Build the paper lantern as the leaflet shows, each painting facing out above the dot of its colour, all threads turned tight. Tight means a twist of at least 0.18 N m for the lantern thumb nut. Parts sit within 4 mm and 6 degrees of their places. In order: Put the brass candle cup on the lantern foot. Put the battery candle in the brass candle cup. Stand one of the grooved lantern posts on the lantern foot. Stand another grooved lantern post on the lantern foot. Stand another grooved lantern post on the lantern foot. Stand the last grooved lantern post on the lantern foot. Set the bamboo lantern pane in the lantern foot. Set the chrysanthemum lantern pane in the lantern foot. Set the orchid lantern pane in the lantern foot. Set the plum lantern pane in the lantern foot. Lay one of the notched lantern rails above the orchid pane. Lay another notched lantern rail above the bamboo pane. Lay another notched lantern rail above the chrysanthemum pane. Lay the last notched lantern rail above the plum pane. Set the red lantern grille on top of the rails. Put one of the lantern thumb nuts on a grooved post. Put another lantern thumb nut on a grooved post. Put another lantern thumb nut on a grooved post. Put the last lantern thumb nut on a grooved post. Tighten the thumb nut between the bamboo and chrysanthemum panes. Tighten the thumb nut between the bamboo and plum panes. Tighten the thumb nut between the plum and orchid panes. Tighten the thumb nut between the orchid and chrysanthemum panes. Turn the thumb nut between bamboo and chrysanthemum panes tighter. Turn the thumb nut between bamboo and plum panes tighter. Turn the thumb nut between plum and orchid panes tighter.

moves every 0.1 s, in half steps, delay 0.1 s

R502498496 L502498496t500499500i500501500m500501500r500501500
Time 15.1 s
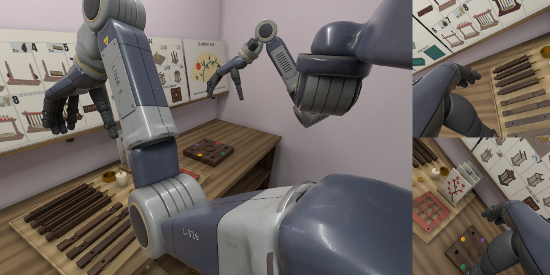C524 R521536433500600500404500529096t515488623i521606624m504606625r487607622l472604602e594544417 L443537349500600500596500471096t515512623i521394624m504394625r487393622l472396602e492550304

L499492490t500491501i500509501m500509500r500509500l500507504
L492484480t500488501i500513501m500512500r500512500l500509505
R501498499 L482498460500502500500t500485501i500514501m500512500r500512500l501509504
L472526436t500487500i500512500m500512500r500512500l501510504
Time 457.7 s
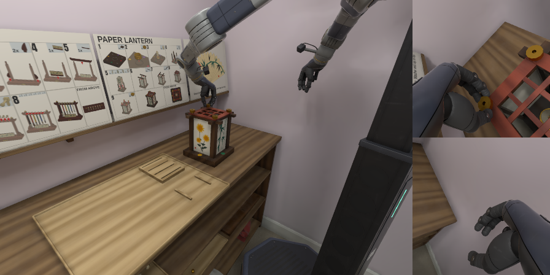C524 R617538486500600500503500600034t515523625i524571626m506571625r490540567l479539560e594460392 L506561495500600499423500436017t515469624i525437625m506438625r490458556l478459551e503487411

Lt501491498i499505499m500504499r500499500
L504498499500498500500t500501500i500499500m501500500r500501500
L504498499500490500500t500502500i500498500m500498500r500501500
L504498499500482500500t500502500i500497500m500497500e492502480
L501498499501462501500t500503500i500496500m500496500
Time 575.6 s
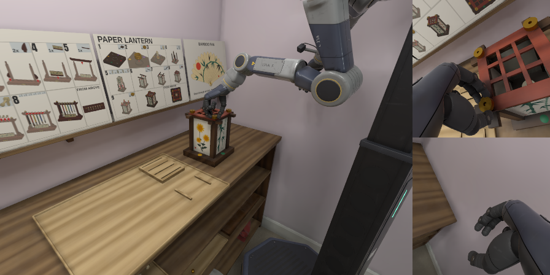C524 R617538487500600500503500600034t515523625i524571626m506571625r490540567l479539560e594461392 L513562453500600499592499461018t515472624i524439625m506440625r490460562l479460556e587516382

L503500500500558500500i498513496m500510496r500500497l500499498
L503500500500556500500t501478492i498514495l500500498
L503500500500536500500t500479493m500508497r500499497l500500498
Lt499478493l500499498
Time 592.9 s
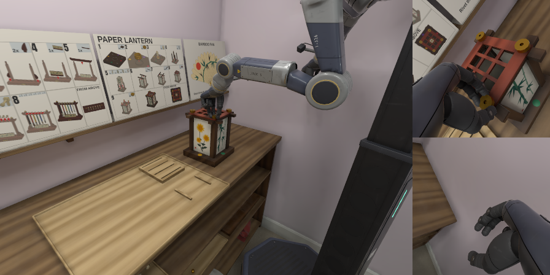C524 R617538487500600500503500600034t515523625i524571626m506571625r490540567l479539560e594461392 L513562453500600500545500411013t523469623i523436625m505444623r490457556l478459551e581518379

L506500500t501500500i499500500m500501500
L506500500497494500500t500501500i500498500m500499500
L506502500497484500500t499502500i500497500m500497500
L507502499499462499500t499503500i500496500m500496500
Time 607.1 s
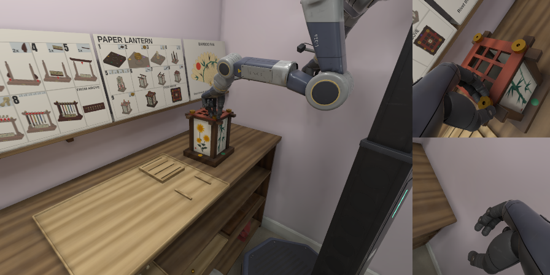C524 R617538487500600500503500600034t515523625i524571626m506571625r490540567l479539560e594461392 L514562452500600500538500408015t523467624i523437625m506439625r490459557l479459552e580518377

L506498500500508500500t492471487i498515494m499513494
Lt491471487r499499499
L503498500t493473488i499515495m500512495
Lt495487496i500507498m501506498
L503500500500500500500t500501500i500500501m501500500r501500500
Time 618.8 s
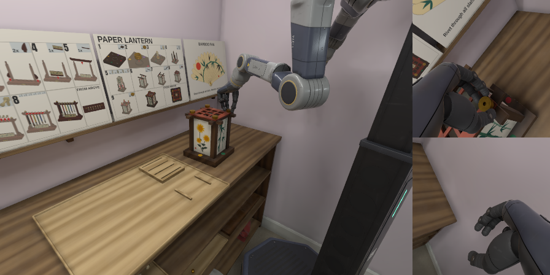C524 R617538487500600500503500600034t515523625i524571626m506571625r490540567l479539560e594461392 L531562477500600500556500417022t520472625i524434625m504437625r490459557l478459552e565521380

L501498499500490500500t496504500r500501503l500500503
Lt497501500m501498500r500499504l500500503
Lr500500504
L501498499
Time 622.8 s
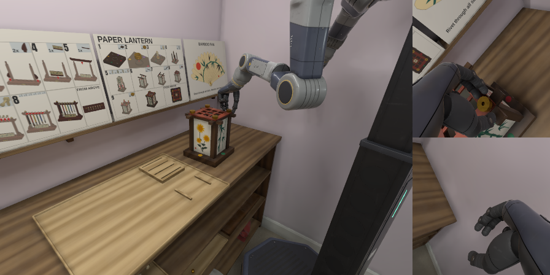C524 R618538487500600500503500600034t515523625i524571626m506571625r490540567l479539560e594460392 L531562477500600500562500421034t517478624i524429625m506429625r490459560l478461554e564521380

Lr500501504l500500503
Lm501500500r500500502
Lr500500502l500500502
hold
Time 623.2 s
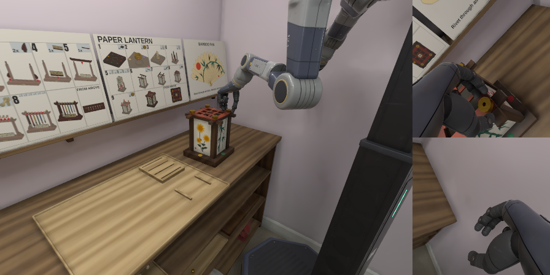C524 R617538487500600500503500600034t515523625i524571626m506571625r490540567l479539560e594461392 L530562477500600500564500423033t516477624i524429625m506429625r490460565l478461558e562521380

L504498499
hold
L503500497
L503500497
hold
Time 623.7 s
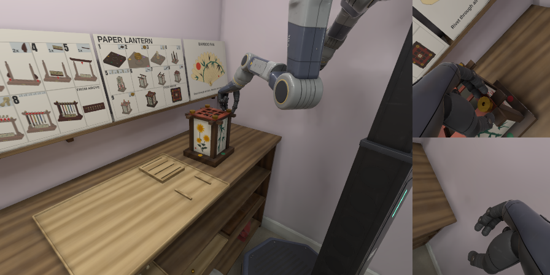C524 R617538487500600500503500600034t515523625i524571626m506571625r490540567l479539560e594460392 L531562477500600500564500423033t516477624i524429625m507429625r490460566l478461559e562521380

hold
Lt499496500i500505500m500505500
hold
Li500506500m500505500
Lt500497500i500506500m500505500
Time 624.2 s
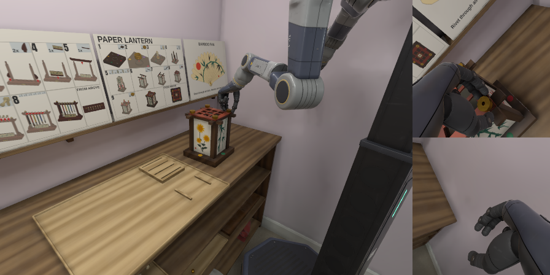C524 R617538487500600500503500600034t515523625i524571626m506571625r490540567l479539560e594460392 L531562477500600500564500423027t515474624i524433626m507432625r490460566l478461559e562521380

Lt500497500i500506500m500505500
Li500501500m500505500
Lt500497500i499504499m500502499
Lt501485496i498509497m499507497r500500498l501500499
Lt502478493i498513496m499510495r500500497l501500497
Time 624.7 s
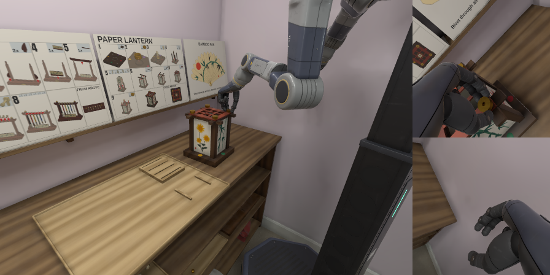C524 R617538487500600500503500600034t515523625i524571626m506571625r490540567l479539560e594460392 L531562477500600500564500423020t515472624i524437626m507437626r490460566l478461559e562521380

hold
L501498499500502500500t503478493i498514496m500511496r500500497l501500497
L501498499500508500500r500500497
L501498499500524500500i498514495l500500498
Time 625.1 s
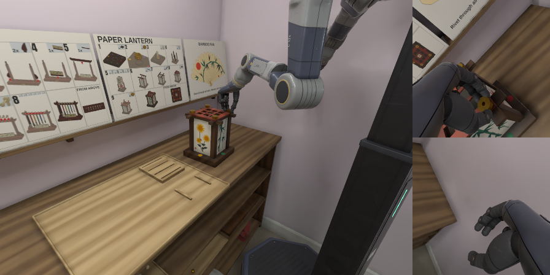C524 R617538487500600500503500600034t515523625i524571626m506571625r490540567l479539560e594460392 L531562477500600500562500422017t515470624i524438626m507439625r490460562l479461555e563521380

L504500499500548500500r500500497l500500498
L504500499500566500500
L504498499500578500500t500475490i497515494m499510495r500499497l500499498
L504498499500578500500t498472489i497516494m499511495l500499498
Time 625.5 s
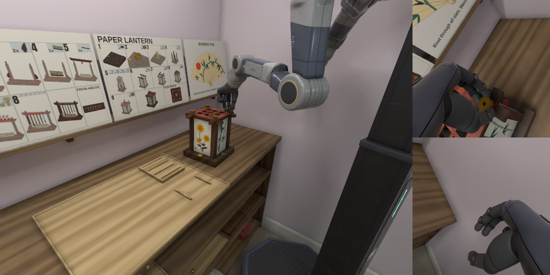C524 R617538487500600500503500600034t515523625i524571626m506571625r490540567l479539560e594460392 L531562477500600500529500404015t520470624i524439626m506440625r490460559l479460553e565521380

L503498500500550500500t496470487i497518493m500511495r500499498
Lt494471488r500499499l500499499
Lt492471488i496519493r500499499
Ll500499499
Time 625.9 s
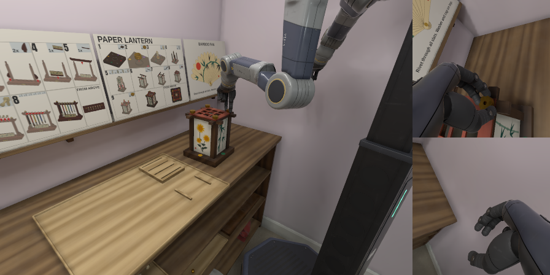C524 R617538487500600500503500600034t515523625i524571626m506571625r490540567l479539560e594461392 L530562477500600500500500400013t523469624i526438626m506442624r490459557l478459551e558521381

Lt494478492i496514495m500507497
Lt497492498i499505499m500503499
Lt500501500i501500500m500499500l500501501
Lt500502500i501498500m500498500
L507498499t499503500i500497500m500496500
Lt499504500i500496500m500495500
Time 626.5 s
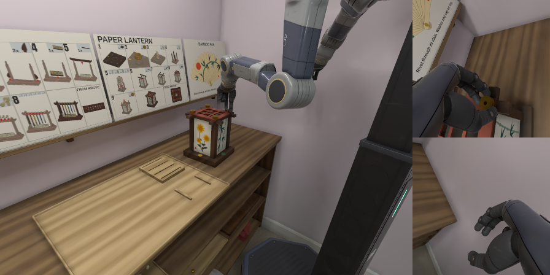C524 R617538487500600500503500600034t515523625i524571626m506571625r490540567l479539560e594460392 L530562477500600500500500400017t524471624i526436626m505441625r490458556l478459551e558521381

Lt495508500i499492499m501489500r500500503l501501502
Lt494505500i499494499m501489500r500501504l501501505
Lt494503500m501493500r500501507
Li499499500m500499500
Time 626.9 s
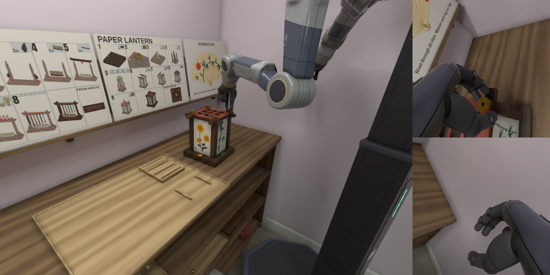C524 R617538487500600500503500600034t515523625i524571626m506571625r490540567l479539560e594460392 L531562477500600500500500400033t519478624i525429625m506430625r490459559l478460554e558521381

Lt498500500r500501504l500500502
Lr500500502l500500502
Lr500500502
Lt499500500l500500502
hold
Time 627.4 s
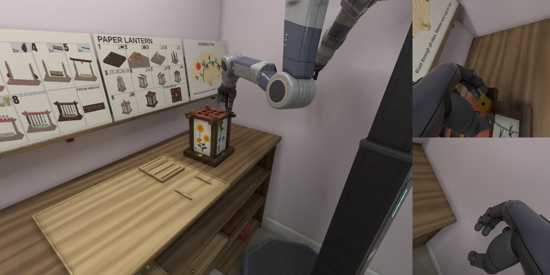C524 R617538487500600500503500600034t515523625i524571626m506571625r490540567l479539560e594460392 L531562477500600500500500400034t515478624i524428625m506429625r490460566l478461559e558521381

Lt499497500i500504500m500503500
Lt500496500i500505500m500504500
Lt500496500i500505500m500504500
Lt500496500i500505500m500504500
Lt500497500i500505500m500504500
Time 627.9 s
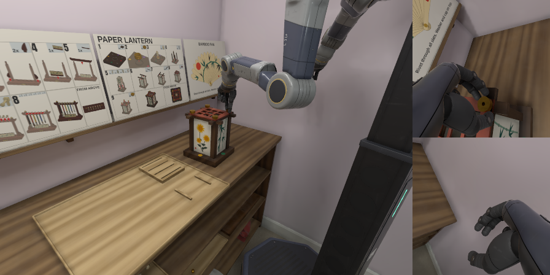C524 R617538487500600500503500600034t515523625i524571626m506571625r490540567l479539560e594460392 L531562477500600500500500400026t515474624i524434625m506433625r490460566l478461560e558521381

Lt500497500i500505500m500504500
Lt500496500i500505500m500504500
Lt500501500i500501500m500504500
Lt501489497i499506498m500504498r500500499l501500499
Lt502477492i498511496m500509496r500500497l501500497
L501500499501502501500t503468487i497516494m500513493
L501498499503506500500r500500497l500500497
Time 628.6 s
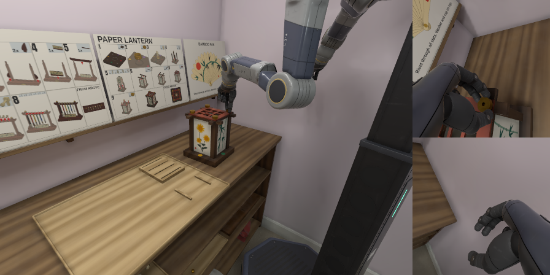C524 R617538487500600500503500600034t515523625i524571626m506571625r490540567l479539560e594460392 L531562477500600500500500400017t516471624i524439625m506437625r490460565l479460558e558521381

L501498499500516500500i497516494m499514494r500500497l500500498
L501498499500544500500l500500498
L501500499500574500500r500500497l501499498
L501500499500584500500
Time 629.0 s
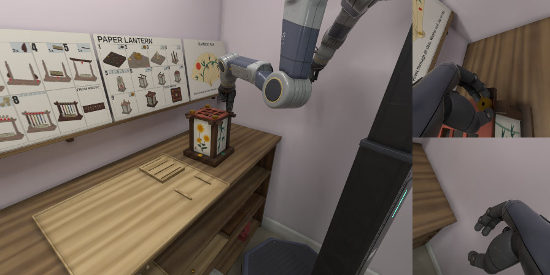C524 R617538487500600500503500600034t515523625i524571626m506571625r490540567l479539560e594460392 L531562477500600500484500401016t518469624i524439625m506439624r491460561l479460555e553520381

L501498499500578500500t496470488i497518493m500511495r500500497l500499498
L503498500500550500500t493471488r499499497l500500498
L504498499
Lt491475490i497518493m501507497l500499498
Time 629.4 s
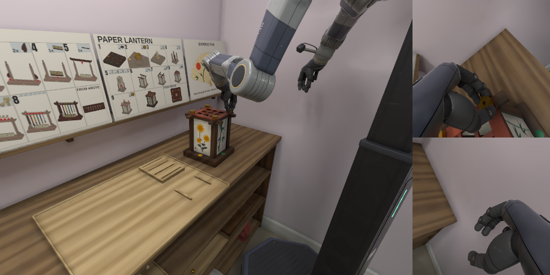C524 R617538487500600500503500600034t515523625i524571626m506571625r490540567l479539560e594461392 L530562478500600500436500423013t523468623i524437626m505441624r490460558l479459553e533516386

Lt491472488i497520492m501508496r500499499
Lt490472488r500498499
L504498499
Lt494479492i498515495m500507497
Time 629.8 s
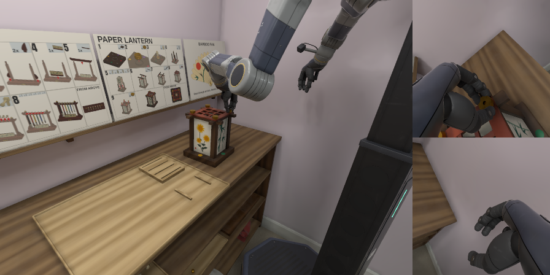C524 R617538487500600500503500600034t515523625i524571626m506571625r490540567l479539560e594460392 L531562477500600500436500423014t521468624i524437626m505441624r490458556l478458551e533516386

Lt498492498i499505499m500502499r500501500
L504498499500502500500t501501500i500499500m500499500
Lt501502500i499498500m500498500
Lt500503500i499497500m500496500
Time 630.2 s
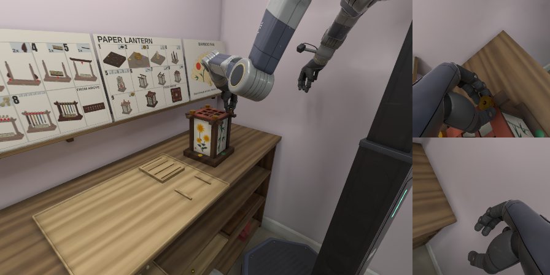C524 R617538487500600500503500600034t515523625i524571626m506571625r490540567l479539560e594460392 L531562477500600500436500423018t522471624i524435626m504440624r490459556l478458551e533516386

Lt499503500i500496500m500496500
Lt496508500i500493499m501490500r500502503l501502502
Lt495506500i500495499m501490501r500501506l500502505
Lm501494501r500501505l500501504
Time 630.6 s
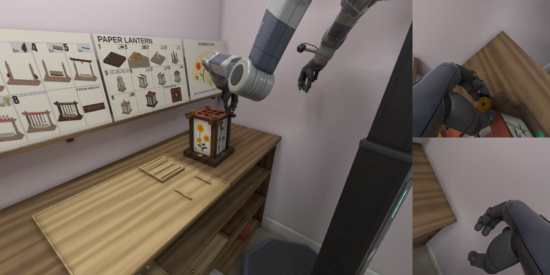C524 R617538487500600500503500600034t515523625i524571626m506571625r490540567l479539560e594460392 L531562477500600500435500424030t519476624i524430626m505432624r490460558l479460552e533516386

Lt497501500l500501506
Lm501501500r500500504
hold
Lr500499503
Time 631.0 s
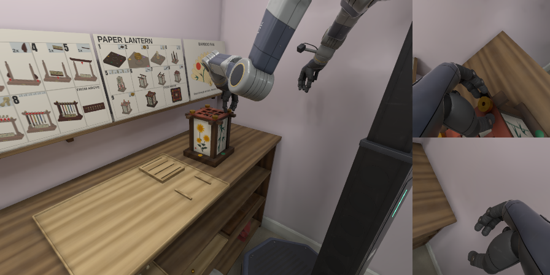C524 R617538487500600500503500600034t515523625i524571626m506571625r490540567l479539560e594460392 L531562477500600500435500424035t516478624i524428625m506429625r490460564l478461558e533516386

Lr500500502l500500501
hold
L504498499500498500500
L504498499500488500500
L501500499500474500500
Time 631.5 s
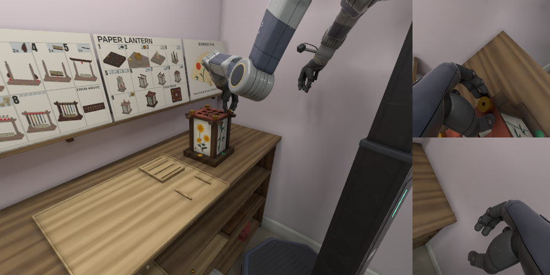C524 R617538487500600500503500600034t515523625i524571626m506571625r490540567l479539560e594460392 L531562477500600500437500423035t515478624i524428625m506429625r490460566l478461560e533516386

L501500499500446500500
L504498499500422500500
L504498499500410500500
L503498500499408501500
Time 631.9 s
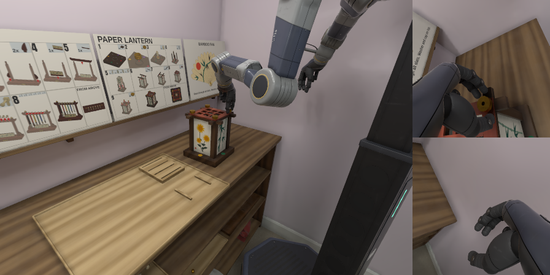C524 R617538487500600500503500600034t515523625i524571626m506571625r490540567l479539560e594460392 L531562477501600500486500401035t515478624i524428625m506429625r490460566l478461560e554521381

L503498500500412503500
L501498501500416503500
L501498499500420500500
L501498499501426501500
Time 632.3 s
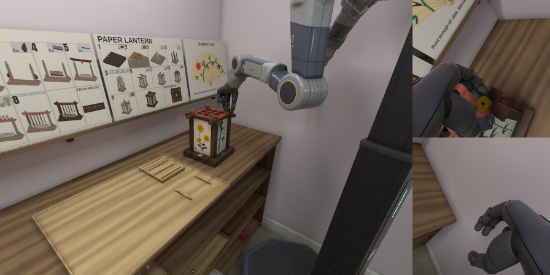C524 R618538487500600500503500600034t515523625i524571626m506571625r490540567l479539560e594460392 L531562477501600500541500409035t515478624i524428625m506429625r490460566l478461560e564521380

L503500500500436503500
L503498500499460501500
L501498499500486500500
hold
